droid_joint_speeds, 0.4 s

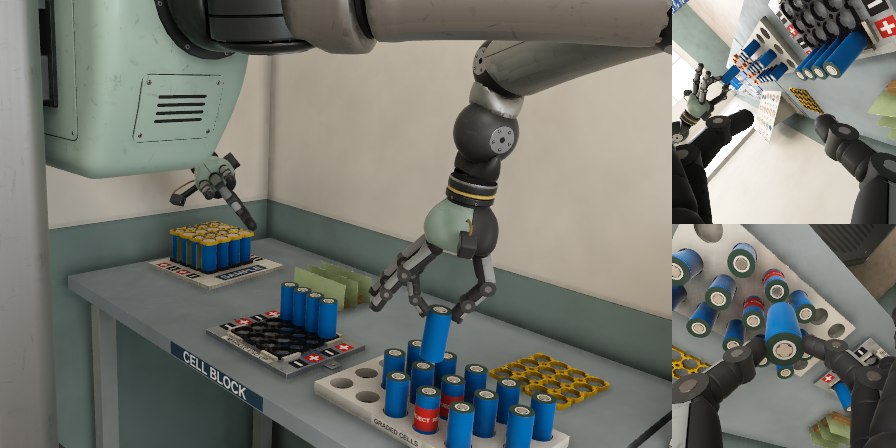R joints 98 68 -112 133 -70 -3 22, 365 -263 190, -2 15 -99, -64 75 13, 25, tips 0 -22 145, 23 85 142, 0 21 146, -23 86 142. L joints 82 69 -112 95 -34 50 -14, 463 240 199, -9 -86 -49, 74 27 -61, 47, tips 0 34 145, 23 -100 132, 0 -32 147, -23 -100 132. Torso joints 892. Base. Camera -371 -715 511, 73 64 -25, 67 -74 5

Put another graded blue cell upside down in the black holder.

[-0.25, 0.11, 0.11, -0.07, 0.64, 0.23, -0.22, 0.92, 0.000, 0.000, 0.000, 0.000, -0.011, 0.005, 0.000, 0.000, 0.000, 0.000, 0.000, -0.001, -0.39, 0.00, 0.17, -0.05, 0.46, 0.34, 0.16, 0.63, 0.000, 0.000, 0.000, 0.000, 0.000, 0.000, 0.000, 0.000, 0.000, 0.000, 0.000, 0.000, 0.001, 0.000, 0.000, 0.000]
